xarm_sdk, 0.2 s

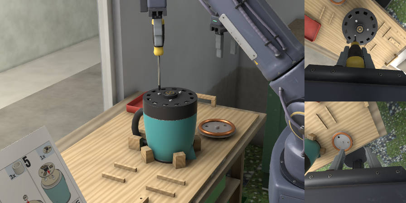R 426 -289 254, 0 0 -100, -43 -90 0, 50. L 522 -9 350, -2 -2 -100, -49 87 -1, 29. Base. Camera -36 1041 652, 45 -81 -38, -88 -48 -2
right.set_servo_cartesian([426.0, -289.4, 253.6, 180.0, 0.0, -25.6])
right.set_gripper_position(385)
left.set_servo_cartesian([521.8, -8.8, 349.6, -179.7, -1.5, -150.9])
left.set_gripper_position(223)
base.move(0.0, 0.0, 0.0)

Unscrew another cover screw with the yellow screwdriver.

right.set_servo_cartesian([426.2, -289.6, 253.4, 180.0, 0.0, -25.6])
left.set_servo_cartesian([522.5, -8.2, 338.9, -179.8, -1.6, -151.4])
left.set_gripper_position(1)
